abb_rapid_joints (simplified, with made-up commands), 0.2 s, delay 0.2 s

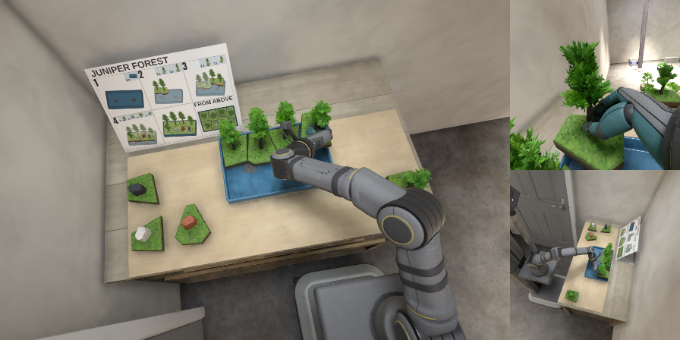R joints -4 45 33 88 89 -79 9, 610 92 147, 79 -10 -60, -12 -99 1, 4, tips 12 30 104, 17 46 105, 3 47 105. Torso joints 498. Base. Camera 181 282 961, 37 1 -93, -15 -99 -7
MoveAbsJ [-3.8,45.5,33.2,87.8,88.8,-78.7,8.8], v10, fine, tool0;
g_MoveTo 3.9;
Set_thumb [12.4,29.9,104.2];
Set_index [16.9,46.1,104.9];
Set_middle [3.5,46.6,105.3];
Set_torso [498.5];
Set_base [0.0,0.0,0.0];

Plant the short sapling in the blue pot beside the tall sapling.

MoveAbsJ [-5.3,48.4,32.4,86.6,88.3,-79.7,11.1], v60, fine, tool0;
g_MoveTo 0.0;
Set_thumb [14.2,45.5,98.4];
Set_index [16.6,38.4,101.9];
Set_middle [3.9,38.8,101.5];
